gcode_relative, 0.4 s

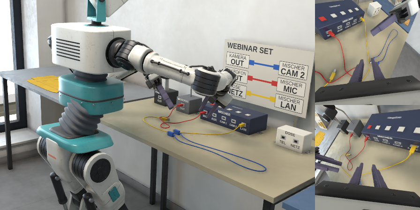R 477 -270 110, 28 60 -75, 31 -80 -52, 34. L 409 -116 113, 12 -64 -76, -66 -62 42, 29. Base. Camera -942 -1387 641, 68 68 -27, 72 -70 4

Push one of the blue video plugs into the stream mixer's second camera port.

T1 G91 G1 X-37.7 Y36.3 Z10.5 A10.9 B1.8 C8.9 S33.7
T2 G91 G1 X-9.2 Y-18.1 Z-7.1 A5.3 B-6.3 C-15.1 S28.8
